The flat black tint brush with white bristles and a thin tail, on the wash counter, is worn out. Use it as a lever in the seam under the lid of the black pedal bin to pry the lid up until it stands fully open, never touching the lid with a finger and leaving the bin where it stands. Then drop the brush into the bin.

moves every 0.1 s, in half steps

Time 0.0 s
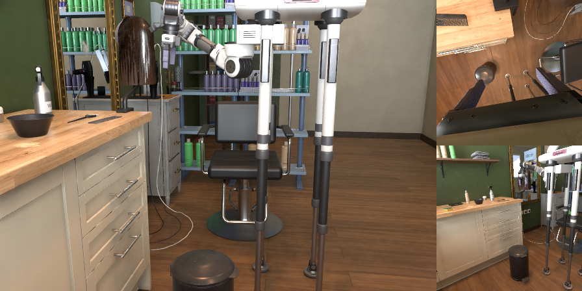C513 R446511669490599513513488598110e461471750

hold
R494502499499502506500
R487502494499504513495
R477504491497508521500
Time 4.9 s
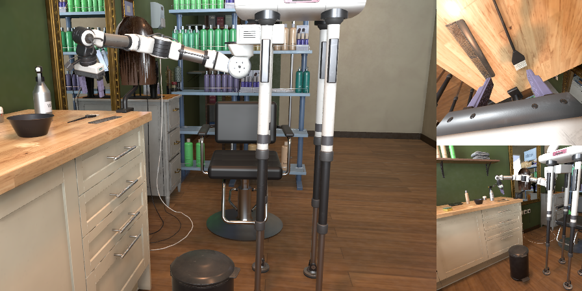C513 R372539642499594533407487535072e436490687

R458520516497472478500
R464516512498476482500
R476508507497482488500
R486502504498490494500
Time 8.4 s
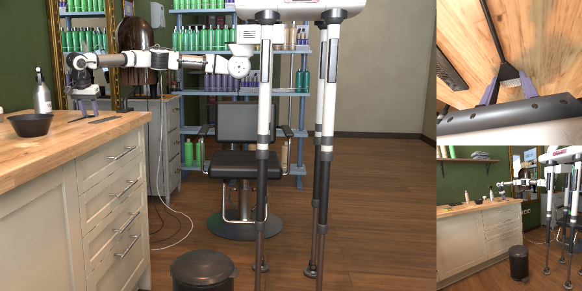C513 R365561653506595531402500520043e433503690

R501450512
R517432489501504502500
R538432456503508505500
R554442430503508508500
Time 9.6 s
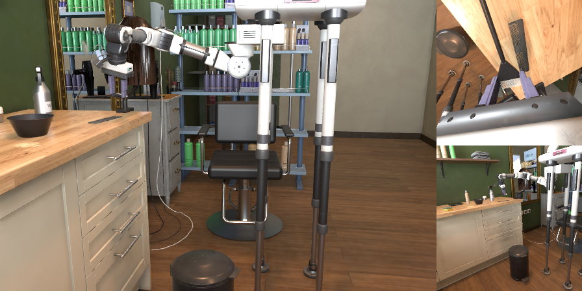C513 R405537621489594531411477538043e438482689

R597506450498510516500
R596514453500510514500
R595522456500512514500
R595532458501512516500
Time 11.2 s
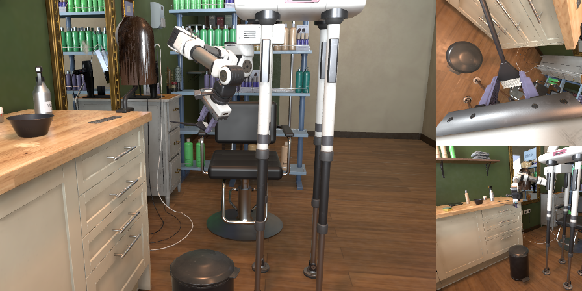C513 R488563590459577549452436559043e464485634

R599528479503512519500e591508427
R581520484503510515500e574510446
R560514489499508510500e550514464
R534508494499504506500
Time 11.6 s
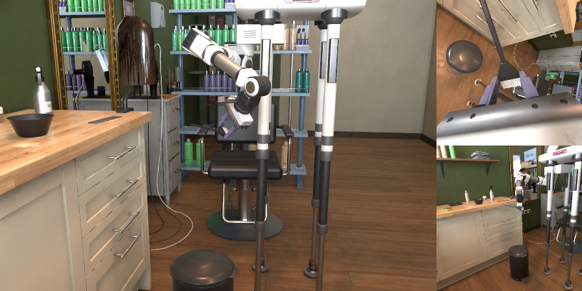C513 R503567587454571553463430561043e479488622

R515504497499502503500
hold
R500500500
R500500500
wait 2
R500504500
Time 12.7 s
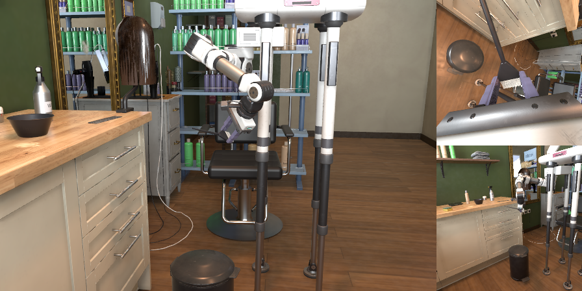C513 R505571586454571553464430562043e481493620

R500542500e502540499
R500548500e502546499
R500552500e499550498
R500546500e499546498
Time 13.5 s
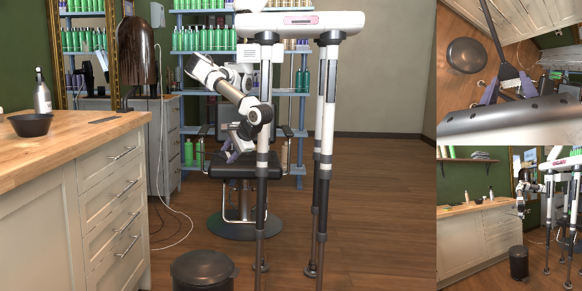C513 R505590587454571553464430562043e481511620

R500538500e500540500
R500542500e500542500
R500540500e500542500
R500542500e502544499
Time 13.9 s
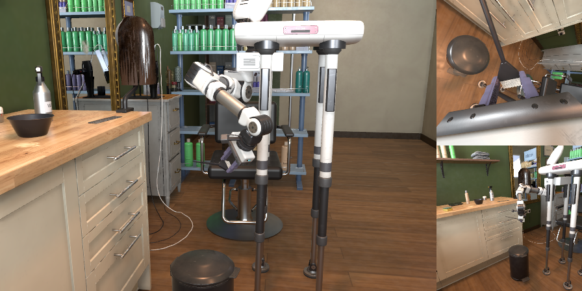C513 R505599586454571553464430562043e481520620

R500544500e500546500
R500544500e500544500
R500542500e500542500
R500542500e502542499
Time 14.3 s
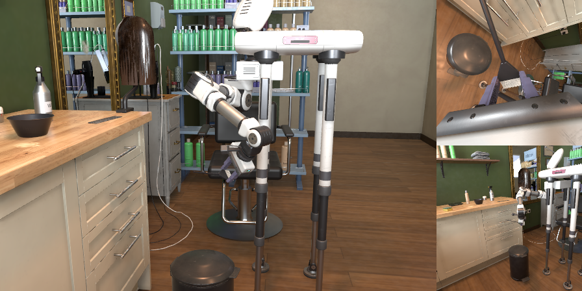C513 R505608586454571553464430562043e481529620

R500542500e500544500
R500544500e500544500
R500546500e500544500
R500546500e502544499
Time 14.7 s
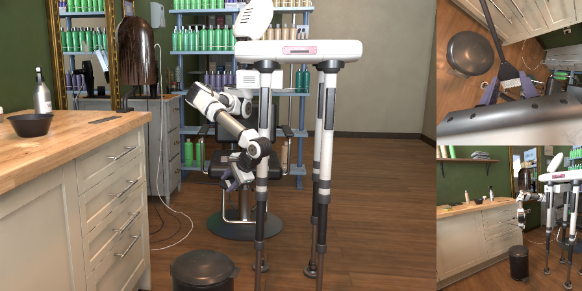C513 R505617587454571553464430562043e481538620

R500544500e500544500
R500542500e500544500
R500542500e500544500
R500544500e500544500
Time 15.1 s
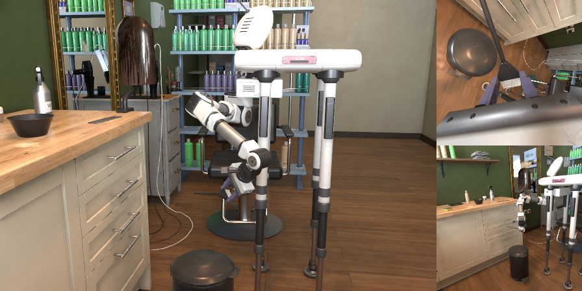C513 R505627586454571553464430562043e481548620

R500544500e500544500
R500544500e500544500
R500542500e500544500
R500542500e500544500
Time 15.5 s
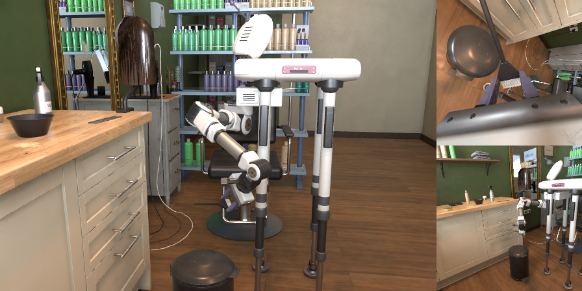C513 R505636586454571553464430562043e481557620

R500544500e500544500
R500540500e500542500
R500532500e501538502
R500524500e501528502
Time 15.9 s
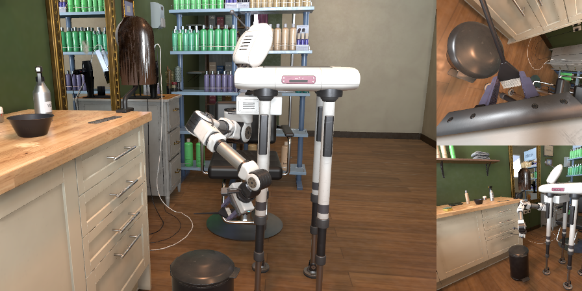C513 R505644586454571553464430562043e481566620

R498516501e500518500
R500508500
R500504500
hold
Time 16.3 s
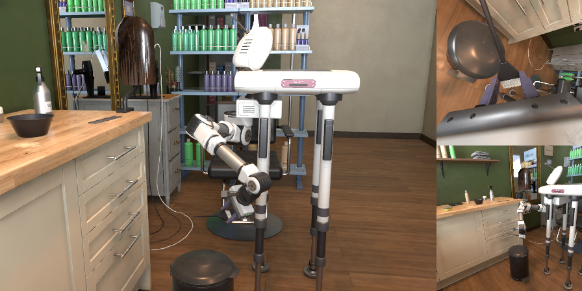C513 R505646586454571553464430562043e481568621

hold
R517512501504506495500
R537524502507512488500e517514489
R557534503509520482500e525520483
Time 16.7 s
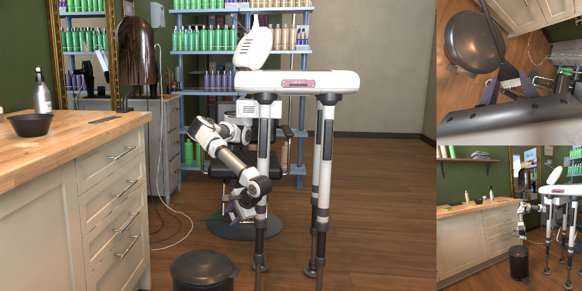C513 R510650587461572558463430562043e483570619

R573538502511524476500e523538480
R579542500511528473500e515552483
R581542499511528473500
R580540497512526475500
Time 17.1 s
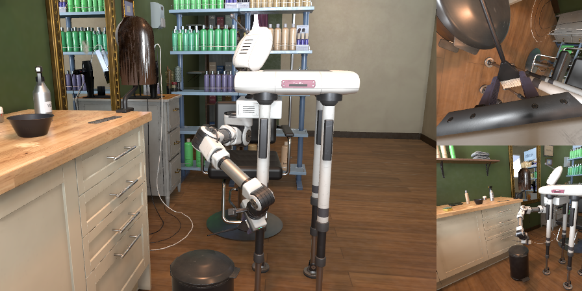C513 R526658587487571569463432563043e487580615

R580538497515526476500
R579536496517526474500
R578536494517526474500
R575534493518526476500
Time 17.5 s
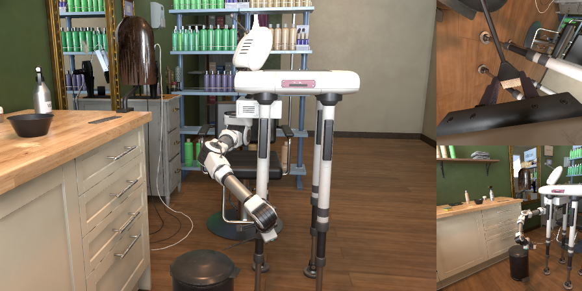C513 R543666585513562577463431562043e492594613

R574534492518526476500
R574532489518524476500
R572532488519524478500
R570534489521524477500
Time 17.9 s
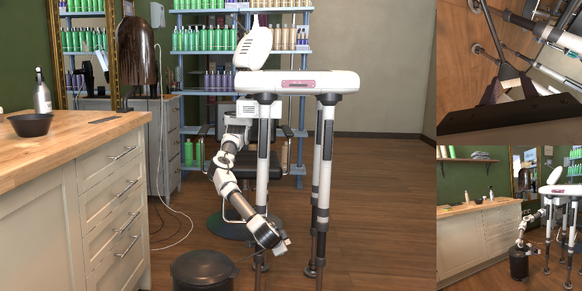C513 R559673583537547580462429559043e501608612

R561536491519522478500
R525548498512514485500
R486558507
R464550512
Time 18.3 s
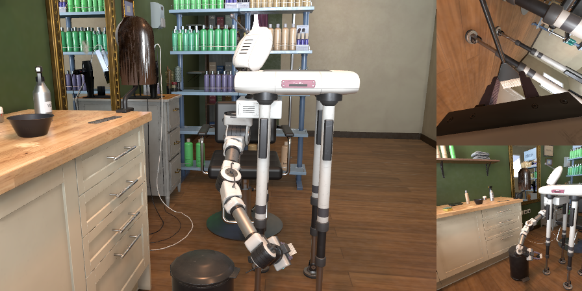C513 R562683583547537580460428557043e509621613

R460532512
R460516508
R464504504
R477492501
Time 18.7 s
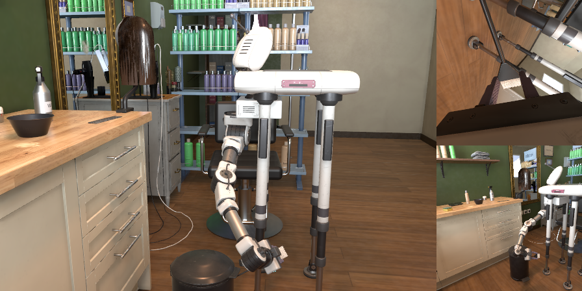C513 R554686585547538580460428557043e504622615

R488482501
R496476501
R494472499
R486476497
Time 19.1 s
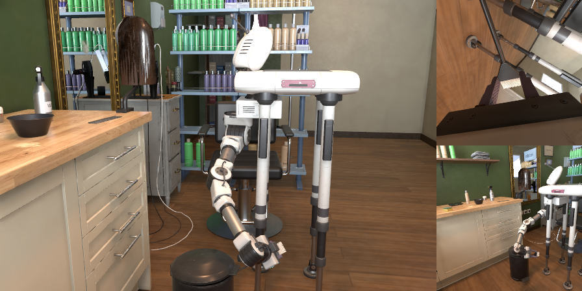C513 R553681585547538580460429558043e500619615

R473484496
R463492496
R462492497
R470480498
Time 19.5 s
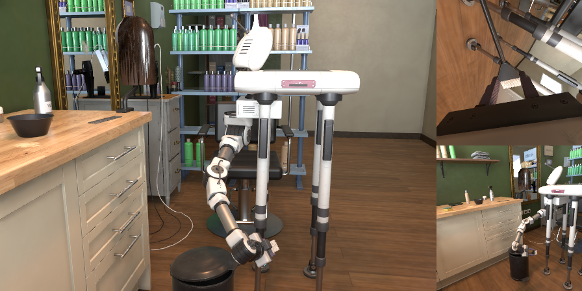C513 R546679584547538580460429558043e496618616

R484462501499500503500
R489442502
R486430504499500503500
R482426502497504507500e451440509
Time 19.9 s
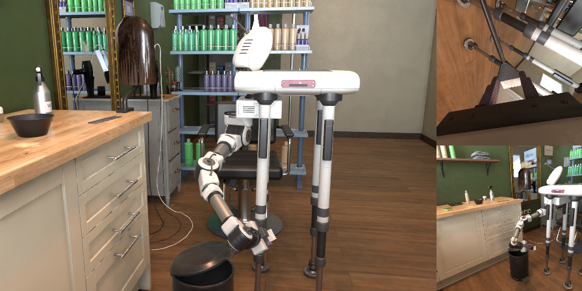C513 R543666585547539579461429558043e487611617

R480430499493510512500
R471436500489514517500
R463438503491514518500
R453442505491512518500
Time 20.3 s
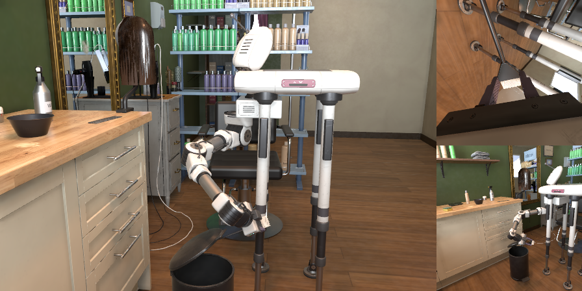C513 R538654585550548572474429566043e475597621

R447448507491512518500
R437456511490514521500
R431464512490512521500
R425472514492512520500
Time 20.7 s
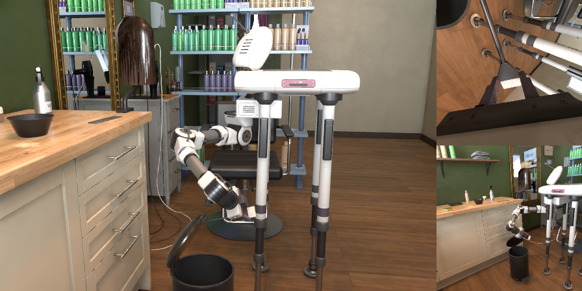C513 R523644587548562562491432573043e463583630

R419480516491512518500
R417490517492512520500
R417498517493510519500
R425504514494508516500
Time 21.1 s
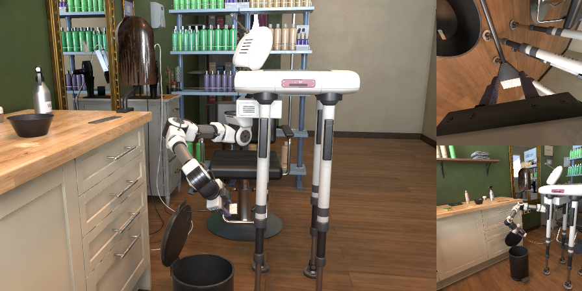C513 R508642591545570555505436577043e455574640

R431508512494506513500
R446508512
R456504513499502503500
R468502509
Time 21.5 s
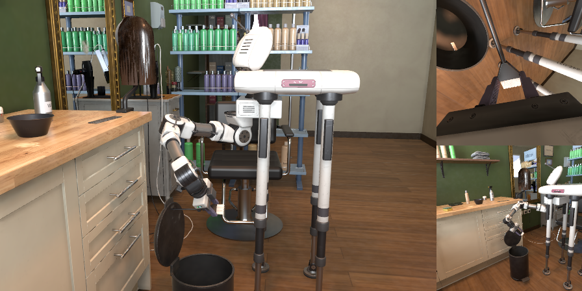C513 R495643594542574552512439578043e451572646

R478500507
R489500502
R496500501
hold
hold
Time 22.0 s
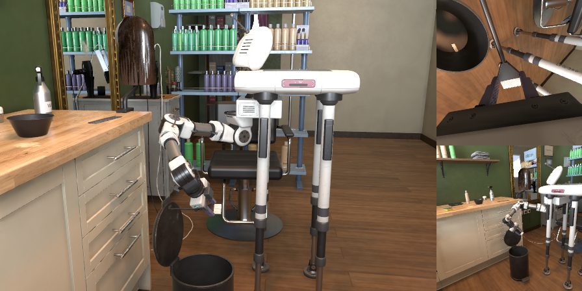C513 R493643594542574552511438578043e450572648

R508518494498500508500
R521538488496500519500
R538560482494498528500
R543576478493498533500
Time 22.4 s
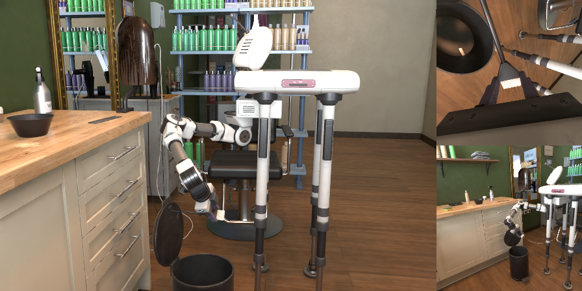C513 R497650592533580551518442579043e453572643

R536588478492498534500
R521594481489500534500
R500598486488500532500
R481600489488498529500
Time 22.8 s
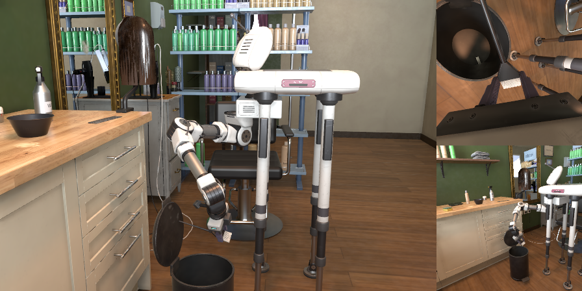C513 R502668589514587547529451582043e461575633

R467600493490498528500
R461596495491500526500
R464578497490500521500
R473558499493498514500
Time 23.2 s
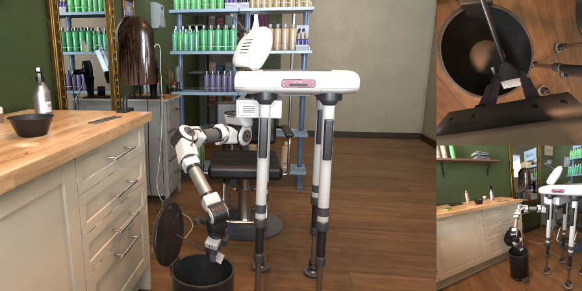C513 R494690588495591540537464586043e465581629

R484530501496498508500
hold
R500500500
hold
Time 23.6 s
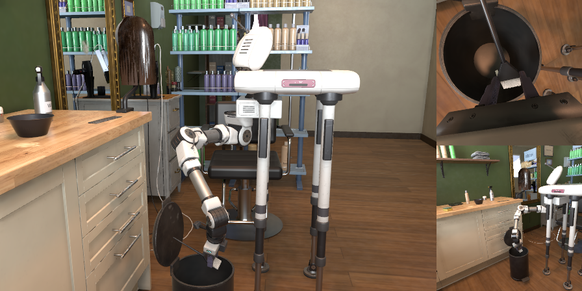C513 R492694588491592538538468587043e465583628

R500500500500500500530
hold
hold
hold
hold
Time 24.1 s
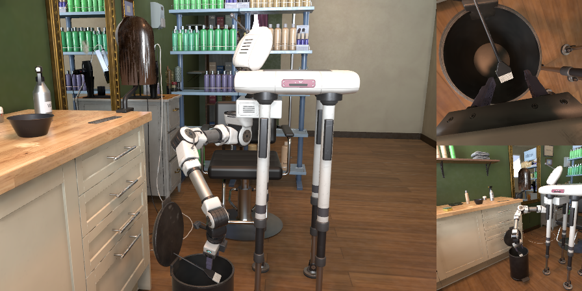C513 R492694588491592538538468587070e465583628

hold
R502496499500500500506
R508476494
R514452493502502499507
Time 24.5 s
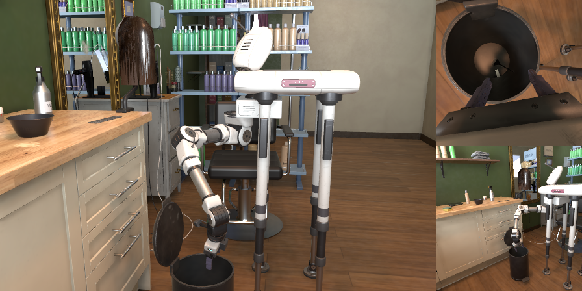C513 R493690587491592538538468587085e465582628

R519426489500502500500
R519410489498500501507
R520400494499500503500
R518402498499498503500
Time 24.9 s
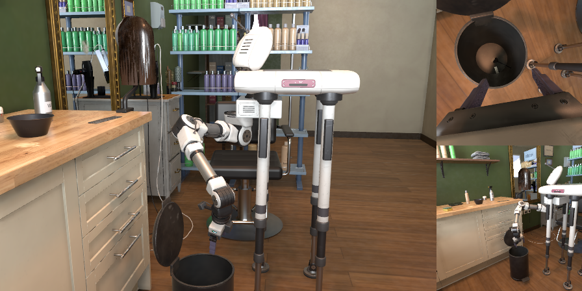C513 R497671585490592538539468587093e466570630

R517418501499498503500e497462517
R513438501e488488515
R506468501501500502500e489500509
hold
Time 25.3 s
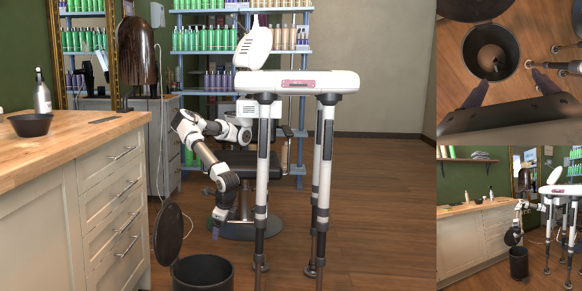C513 R499660585489592537538470587093e465565633

hold
R500500500
hold
R500500500
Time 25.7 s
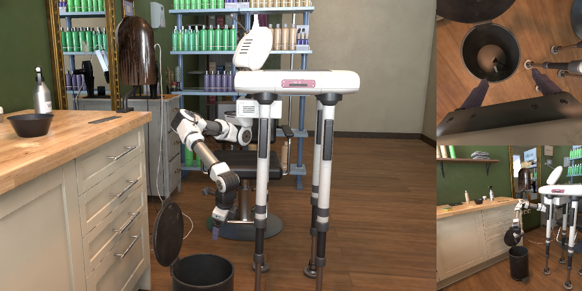C513 R499660585489592537538469587093e465565633

hold
hold
hold
hold
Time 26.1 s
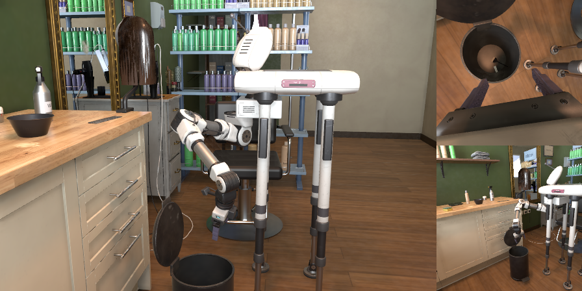C513 R499660585489592537538469587093e465565633

done
